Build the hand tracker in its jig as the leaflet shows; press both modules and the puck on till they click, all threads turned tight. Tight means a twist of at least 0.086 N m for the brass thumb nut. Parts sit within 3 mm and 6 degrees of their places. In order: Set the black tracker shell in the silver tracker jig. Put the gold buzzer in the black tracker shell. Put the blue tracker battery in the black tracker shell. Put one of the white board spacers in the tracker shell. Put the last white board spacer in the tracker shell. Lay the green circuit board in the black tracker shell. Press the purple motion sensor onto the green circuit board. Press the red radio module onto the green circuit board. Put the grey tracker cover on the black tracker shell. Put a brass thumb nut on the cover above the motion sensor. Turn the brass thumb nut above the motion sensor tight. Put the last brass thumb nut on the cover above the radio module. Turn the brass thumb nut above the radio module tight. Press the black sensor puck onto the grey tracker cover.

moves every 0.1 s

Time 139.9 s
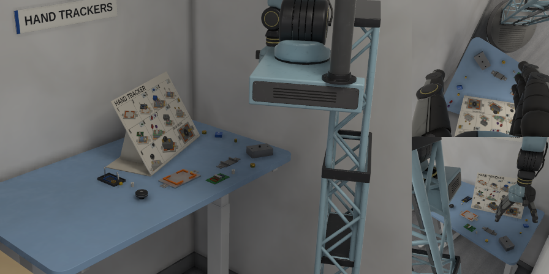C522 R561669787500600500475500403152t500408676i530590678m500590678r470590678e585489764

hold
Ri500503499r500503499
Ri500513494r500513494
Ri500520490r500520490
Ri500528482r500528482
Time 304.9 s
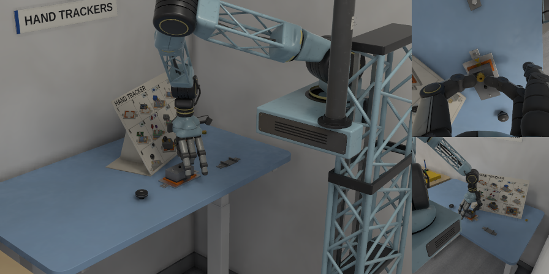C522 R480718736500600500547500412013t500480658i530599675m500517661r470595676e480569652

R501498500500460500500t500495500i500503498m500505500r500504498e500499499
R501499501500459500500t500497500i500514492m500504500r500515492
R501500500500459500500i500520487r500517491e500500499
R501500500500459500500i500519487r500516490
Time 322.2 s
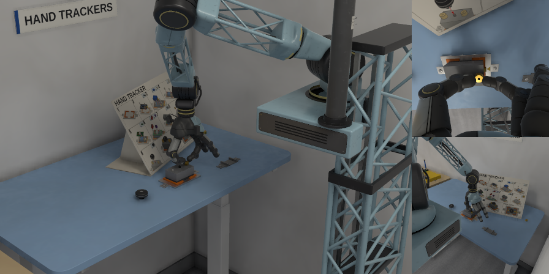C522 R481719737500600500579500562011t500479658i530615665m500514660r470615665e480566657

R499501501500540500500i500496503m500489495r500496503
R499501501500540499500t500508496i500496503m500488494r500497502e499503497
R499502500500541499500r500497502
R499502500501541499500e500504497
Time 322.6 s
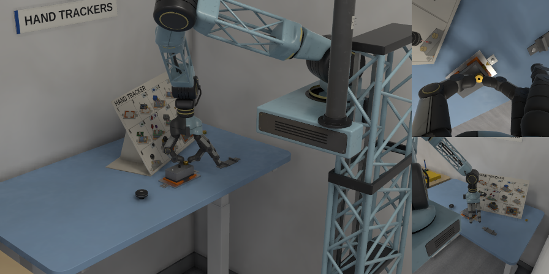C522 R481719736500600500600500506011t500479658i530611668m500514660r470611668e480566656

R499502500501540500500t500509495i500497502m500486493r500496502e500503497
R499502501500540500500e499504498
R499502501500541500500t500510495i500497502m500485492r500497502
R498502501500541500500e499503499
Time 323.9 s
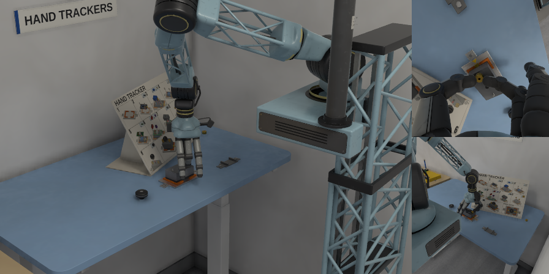C522 R480719736500600500522500402011t500480658i530600674m500514660r470600674e480568654

Rt500506497i500499500m500489495r500499500
R499502502500498500500t500499500i500502499m500499500r500501499
R499501502500495500500m500501500
R499500502500490500500i500502499
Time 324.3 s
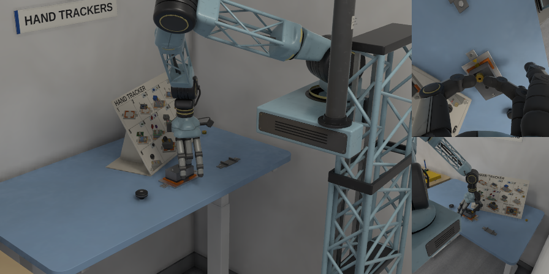C522 R480718736500600500526500404012t500480658i530601673m500516660r470600674e480567655

R500499501500480500500t500498500m500501500r500501500
R501499501500469500500t500497500m500501500e500500499
R501499501500462500500t500495500m500503500
R501499500500459500500t500497500m500503499e501498500
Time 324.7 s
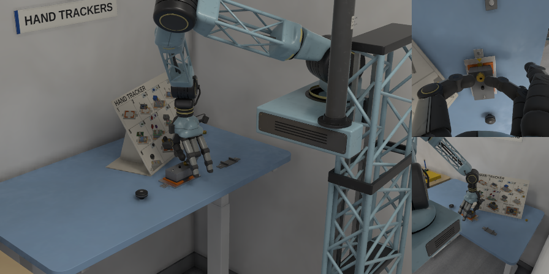C522 R480718736500600500567500426018t500477658i530601673m500518661r470601673e480567655

R501499500500459500500t500499500i500508496m500504499r500508496
R501500500500459500500i500514491m500502500r500515490e500499501
R501500501500459500500t500501500i500518488r500515490
R501500501500460501500i500515489r500512491e500499501
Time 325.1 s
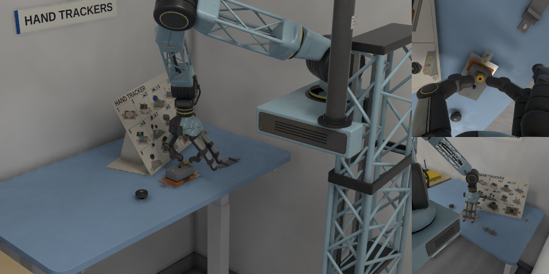C522 R480718737500600500598500478021t500477658i530616664m500521660r470615665e480566656

R500499501500460501500i500510492r500510492
R500499500500459500500i500506495r500507494e501498501
R500500500500459500500r500505496
R500500501500460500500e500499502
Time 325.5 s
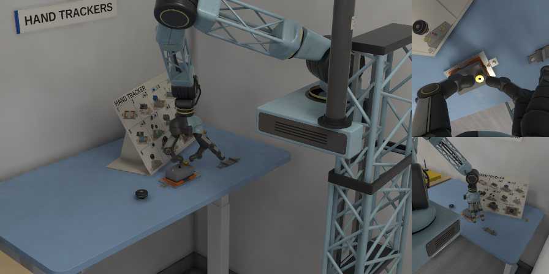C522 R480718737500600500593500537021t500477658i530624657m500521660r470624658e480565657

R500499501500460500500r500501499
R500500500500460500500e500499501
R500500500500460500500e500499501
R501500501500459500500r500503497e500499502
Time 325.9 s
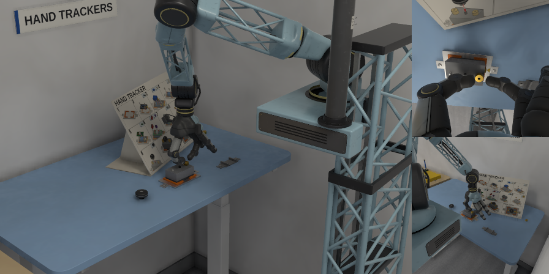C522 R480718737500600500555500583021t500477658i530624657m500521660r470621660e480564657

R500499501500459500500e501497503
R500500500500459500500e501498503
R500500500499458500500r500505496e500498503
R500500500499458500500
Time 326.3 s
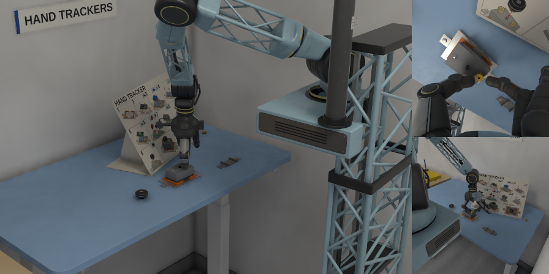C522 R480718737500600500496500600021t500477658i530624657m500521660r470624658e481563659

R500500500500458501500r500503497e500499503
R500501500500461501500r500500499
R500502499500470500500
R500502500500480500500
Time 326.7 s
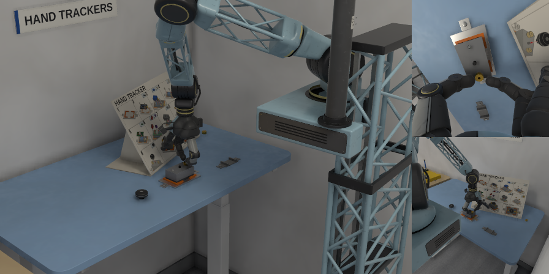C522 R480718737500600500448500585021t500477658i530624657m500521660r470624657e481562660

R500501500500490500500r500501500
hold
hold
hold
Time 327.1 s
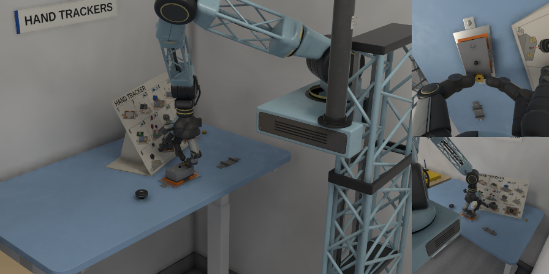C522 R480719737500600500444500583021t500477658i530624657m500521660r470625656e481562661

R501500501500502500500t500502500m500497500
R501500500500503500500t500505500m500495500
R500500500500505500500m500495500e500502497
R500500500500507500500t500504500m500495500e500503497
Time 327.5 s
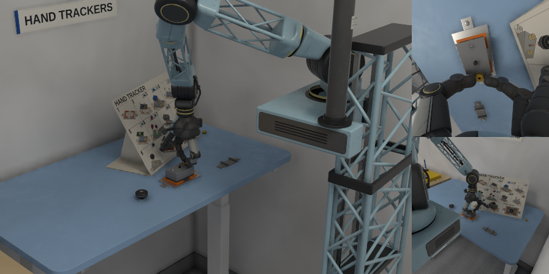C522 R480719737500600500448500586013t500480658i530624657m500516660r470625657e481563660

R500500501500513500500t500499500m500495500
R500500501500521500500m500495500
R500500501500531500500t500503498i500499501m500496497r500499501e499503497
R500501500500538500500t500510495i500494505m500489493r500496503
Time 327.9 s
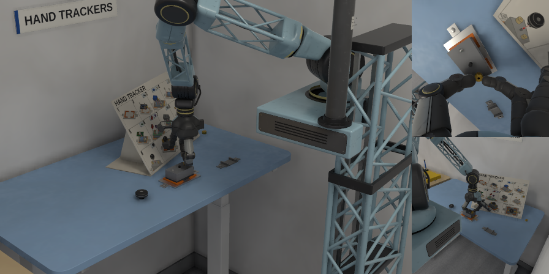C522 R480719737500600500482500598011t500479658i530624658m500513660r470625657e481563660

R501501500500541500500t500515491i500493506m500482487r500492507e499503497
R500501501500542500500t500516491i500492506m500479486r500492507
R500501501500542500500t500517491i500492506m500477486r500492506e499504497
R500501501500542500500i500492506r500492506
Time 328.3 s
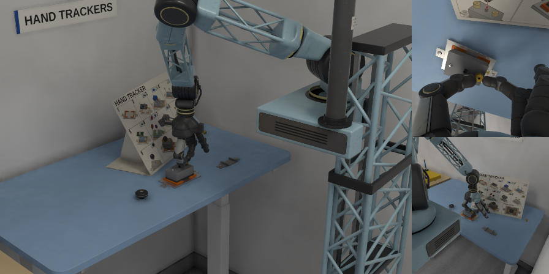C522 R481719737499600500543501590011t500480658i530615665m500514660r470615665e480564659

R500502501500541499500i500492505r500492505e498504496
R500502501500541499500i500492505m500477485r500492505
R500502501501541500500i500492505r500492505e499504497
R500502501501541500500i500492505r500492505
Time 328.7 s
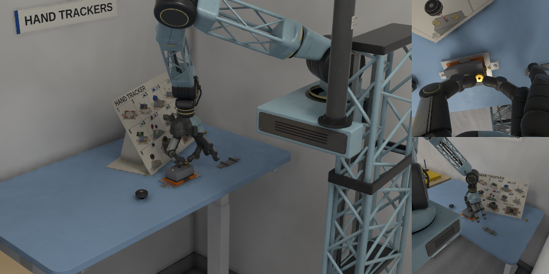C522 R481718736500600500587500549011t500480659i530605671m500514660r470606671e480565658

R499502501500540500500i500492505r500493504e499505497
R499502501500540500500i500493504
R499502501500541499500e499504498
R499502502500541499500r500497501
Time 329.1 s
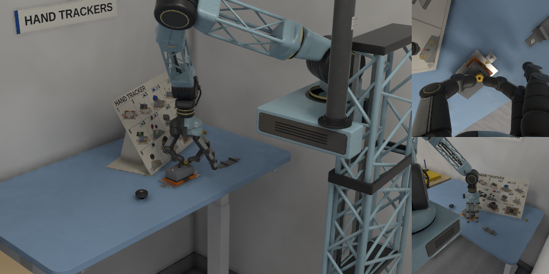C522 R480718736500600500600500491011t500480659i530598675m500515660r470600674e480565657

R499502502500540500500e498504499
R499503502500540500500
R499503502500541500500i500499500r500497501e498504499
R499503502500541500500
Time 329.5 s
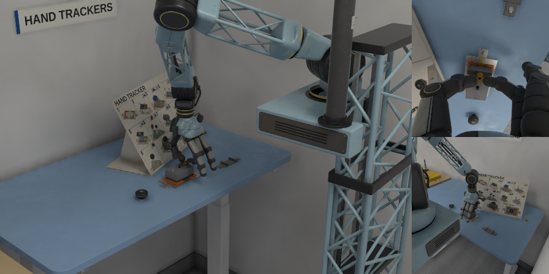C522 R480719736500600500577500436011t500481659i530597676m500515661r470596676e480566656

R499502502500541500500e499505498
R499502502500541499500i500498500
R499503502500540499500e498504499
R499503502500530500500
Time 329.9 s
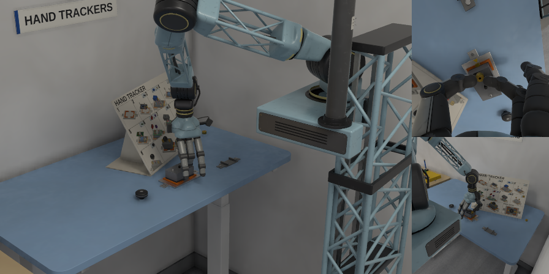C522 R480719736500600500529500404011t500481658i530594676m500515661r470595676e480567655

R499503502500514500500
hold
hold
R499502502500498500500t500510494m500482490
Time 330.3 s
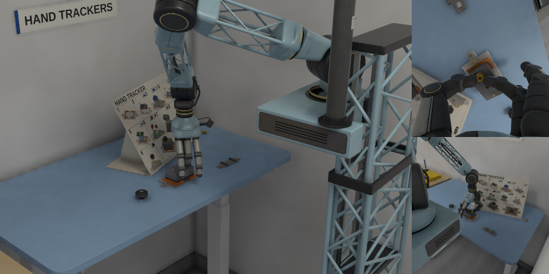C522 R480719736501600500522500402011t500481659i530594676m500515661r470595676e480567655

R499502502500497500500t500503498m500494497
R500501502500493500500t500499500m500500501
R500500501500488501500m500501500e500500499
R500499501500476501500t500498500
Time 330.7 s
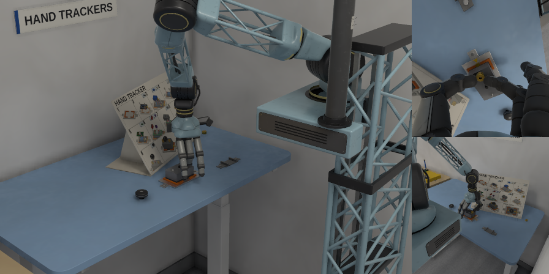C522 R480718736500600500535500406012t500481658i530594676m500517661r470595676e480567655

R501499501500465500500m500501500e500499500
R501499501500459500500t500496500i500502499m500504500r500502499
R501499501500459500500t500496500i500512494m500505499r500512494e501497501
R501499501500459500500t500497500i500520489m500504499r500517491
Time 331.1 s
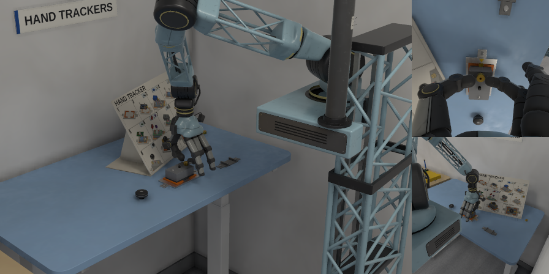C522 R480718737501600500581500442020t500477658i530600673m500520660r470601673e480566656

R501499500500459501500t500499500m500501500r500517490e501498501
R501500500500460501500i500518488r500516489
R501500500500460500500m500499500r500513490e500499501
R500500501500459500500i500509493r500510492
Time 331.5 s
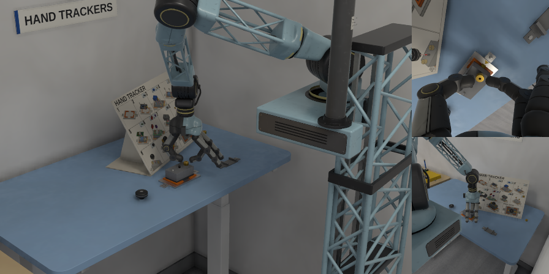C522 R480718737500600500600500499021t500477658i530621660m500521661r470620661e480565657

R500500501500459500500i500505496e500498502
R501500501500460500500
R501499500500460500500e500500502
R500499501500460500500r500501499
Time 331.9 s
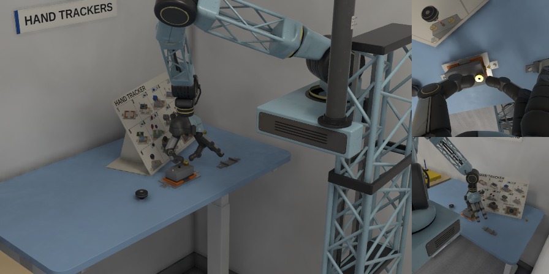C522 R480718737500600500583500556020t500477658i530625657m500520660r470624658e481564658

R500500501500460500500e500498502
R500500501500459500500
R500500500500459500500e501498503
R500500500500459501500
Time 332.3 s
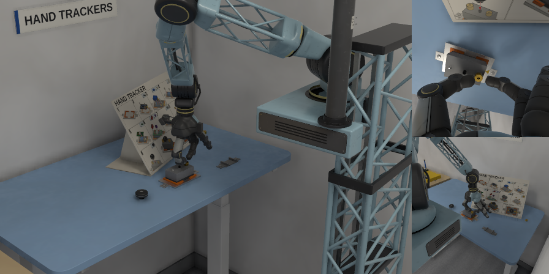C522 R480718737500600500536500593020t500477658i530625657m500520660r470625657e481562660

R500500499499459500500e505481523
R500499500499458500500e511466544
R500499501500458500500e514465548
R500500500500458500500
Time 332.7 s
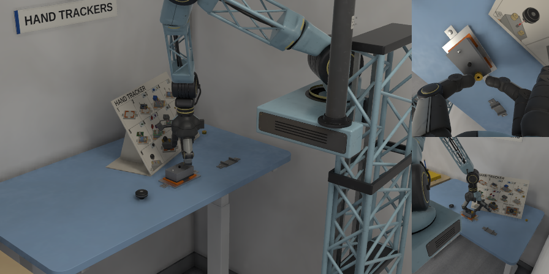C522 R480718737500600500475500597020t500477658i530625657m500520660r470625657e484552674

R499500498500464500500
R499502499500473500500
R500501500499485500500
R501501501499494500500
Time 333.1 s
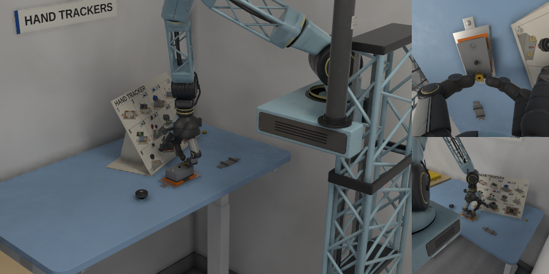C522 R480718737500600500444500583020t500477658i530625657m500520660r470625657e486548680

R500500500
hold
Rm500499500
R500500500500502500500t500504500m500496500
R500501499500503500500t500505500m500495500e499502496
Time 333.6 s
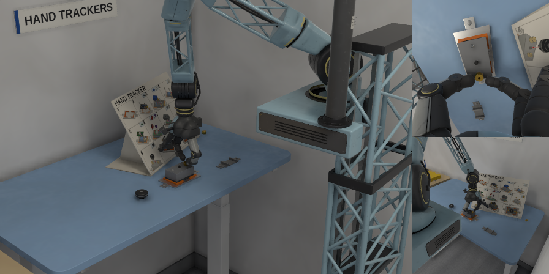C522 R480718737500600500444500583019t500477658i530625657m500519660r470625657e486548680

R500501499500504500500t500505500m500495500e498504495
R500500500500505500500t500504500m500495500
R500499501500510500500t500501500m500495500
R500500501500518500500t500500499m500499499
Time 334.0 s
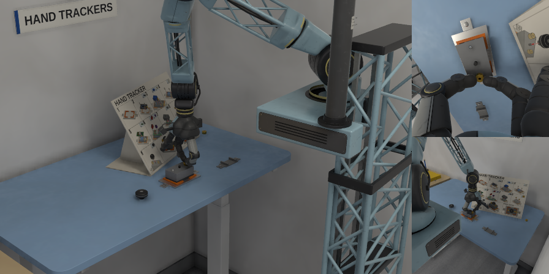C522 R480719737500600500452500588011t500481659i530625657m500515661r470625657e486549679

R500501501500527500500t500506496i500498502m500490494r500496503
R501501500501535500500t500511492i500494505m500483488r500493506e497507490
R501501500501540500500t500515491i500491508m500478486r500493506e495510484
R501501500500542500500i500491507r500492506e494513482
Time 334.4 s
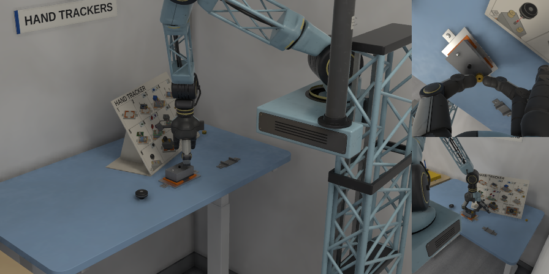C522 R480719737500600500499500600011t500481658i530620661m500514660r470619662e484552674

R500501501500543500500t500516491i500492506m500476485r500492506e495512484
R500501501500542500500i500492506r500492506
R500502500500542500500i500492505r500492505e497507492
R500502500500542499500i500492505r500492505
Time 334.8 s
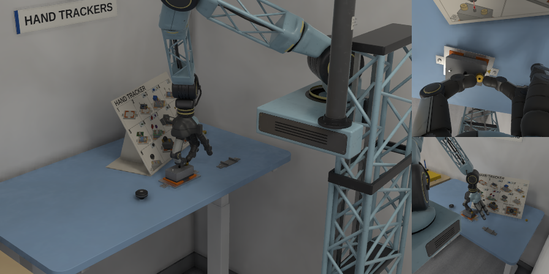C522 R480719737499600500558501581010t500481658i530610669m500514660r470610668e483555670

R500502500501542499500i500495503r500492505e497507491
R500502500501541500500i500494503r500492505
R500502500500540500500r500492504e498505494
R499502500500540500500
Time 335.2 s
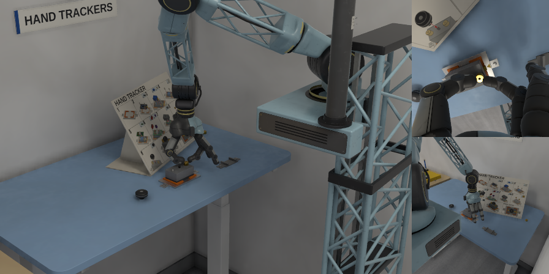C522 R481719737499600500594500533010t500481658i530602673m500515661r470600674e482557667

R499502500500541499500i500495502e497507493
R499502500500541499500i500495502r500497501
R499502500500540500500e498507494
R499502500500540500500i500496502
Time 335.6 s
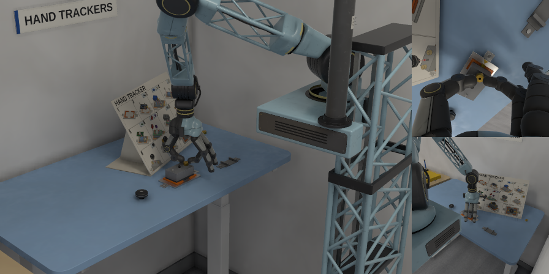C522 R480719736500600500596500473010t500481659i530597675m500515661r470596676e482559664

R499502500500541500500e498506495
R498502500500541500500
R498503500500540500500e498506496
R498503501500540500500
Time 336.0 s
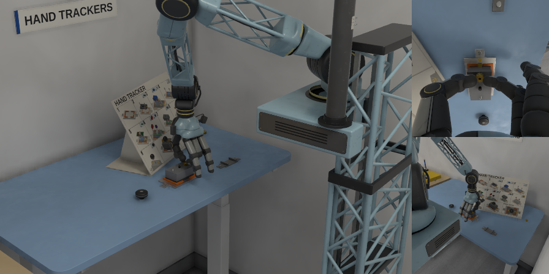C522 R480719736500600500564500423010t500481658i530594677m500515661r470595676e481560662

R497503501500540499500e498506496
R497503501500534500500
R498503501500519500500
hold
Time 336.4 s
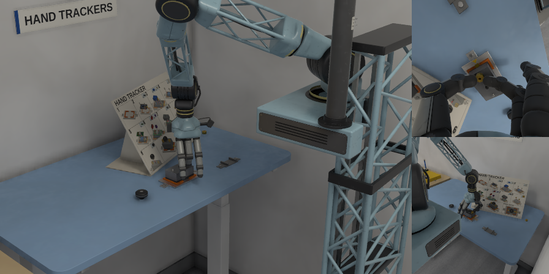C522 R480719736500600500523500403010t500481659i530594677m500515661r470595676e481561661

hold
R498502501t500513492m500479487
R498502501500497500500t500506497m500490495e498503499
R498501501500493500500t500499500m500499500e499502499
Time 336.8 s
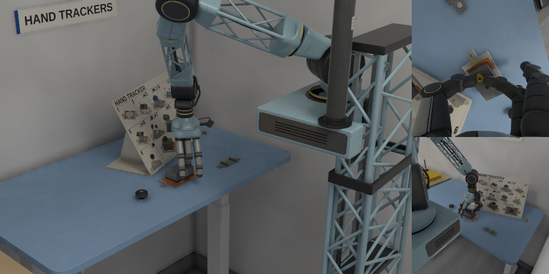C522 R480719736500600500523500403010t500481659i530594677m500515661r470595676e481561661

R499500500500487500500m500501500
R499500500500475500500e506480524
R500499500500463500500t500498500m500502500e511467541
R501497502499458500500t500497500i500504498m500504500r500504498
